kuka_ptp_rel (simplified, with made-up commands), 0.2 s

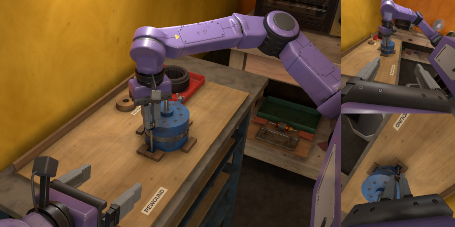R joints 122 32 68 83 82 110 -122, 548 -155 117, -1 0 -100, 73 68 0, 13. L joints 143 54 36 95 37 -84 112, 489 159 221, -11 -95 -28, -99 11 3, 94. Torso joints 619. Camera 243 531 682, 28 -76 -58, -93 -35 2

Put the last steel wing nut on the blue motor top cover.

R: PTP_REL {A1 -0.26, A2 0.07, A3 0.17, A4 0.02, A5 -0.13, A6 0.01, A7 6.55}
R: GRIP(0.0)
L: PTP_REL {A1 -0.05, A2 -0.05, A3 0.02, A4 -0.05, A5 0.03, A6 -0.01, A7 -0.01}
